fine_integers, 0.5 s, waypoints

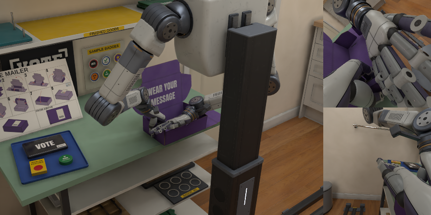R 181 70 864, -45 54 -72, 30 84 45, 27, tips 56 104 74, 26 139 102, 5 153 102, -18 145 97, -41 120 86. L 307 74 843, 0 14 -99, -3 99 14, 14, tips 15 -34 125, 21 -63 125, 4 -64 126, -12 -63 122, -28 -59 109. Base. Camera -900 934 1766, 71 -53 -47, -59 -80 0
18082,7027,86388,-2284,-24903,-7208,2746,5587,10369,7407,2609,13938,10196,472,15291,10189,-1772,14513,9717,-4069,12026,8605,30675,7356,84342,-466,31318,2189,1446,1538,-3403,12459,2130,-6283,12532,409,-6415,12567,-1225,-6299,12178,-2776,-5934,10911,0,0,0

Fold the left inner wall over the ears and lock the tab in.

17820,6779,85120,-2671,-24070,-6664,2819,5663,10407,7428,2707,14375,9646,463,15249,10246,-1769,14511,9703,-4688,11645,8923,30849,7472,84248,-478,31353,2187,0,1947,-6870,10660,2003,-4053,11688,402,-5212,12082,-1218,-5625,11969,-2685,-5651,10866,1,-6,-2
